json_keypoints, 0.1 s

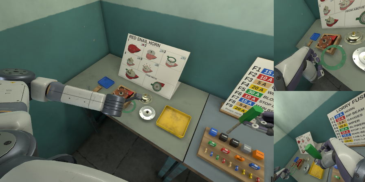R 474 -220 261, 8 95 -31, 100 -8 0, 12, tips 15 28 124, 15 63 125, 7 45 63, -10 43 56, -22 42 51. L 422 277 80, 5 -3 -100, -68 -74 -1, 3, tips 17 -33 106, 18 -59 109, 6 -44 67, -10 -41 59, -22 -41 54. Base. Head 24 48. Camera 122 32 644, 61 27 -74, 41 -91 0
{"right": {"points": [465.0, -333.9, 298.4, 458.4, -218.9, 261.3, 490.0, -221.5, 261.2], "thumb": [15.1, 27.5, 124.4], "index": [15.2, 63.5, 125.0], "middle": [6.9, 45.0, 63.2], "ring": [-10.0, 43.1, 55.9], "little": [-22.0, 42.0, 50.5]}, "left": {"points": [417.1, 280.1, 199.7, 414.7, 268.5, 79.7, 430.3, 285.6, 80.0], "thumb": [17.5, -33.0, 106.4], "index": [18.3, -58.6, 108.5], "middle": [6.1, -43.7, 67.0], "ring": [-9.7, -41.0, 59.4], "little": [-21.6, -40.6, 54.0]}, "base": [0.0, 0.0, 0.000], "head": [0.420, 0.838]}

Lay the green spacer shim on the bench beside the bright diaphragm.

{"right": {"points": [465.2, -334.2, 298.6, 464.5, -219.6, 261.5, 484.4, -221.2, 261.4], "thumb": [16.4, 39.2, 121.3], "index": [17.0, 51.8, 121.7], "ring": [-10.1, 43.3, 55.8], "little": [-21.6, 42.1, 50.4]}, "left": {"points": [389.5, 255.9, 180.7, 390.0, 244.9, 60.8, 399.2, 262.7, 60.9], "thumb": [17.5, -35.3, 104.7], "index": [19.2, -53.4, 106.1], "middle": [6.0, -43.7, 67.0], "ring": [-9.8, -41.1, 59.1], "little": [-21.0, -40.4, 54.3]}, "head": [0.418, 0.837]}
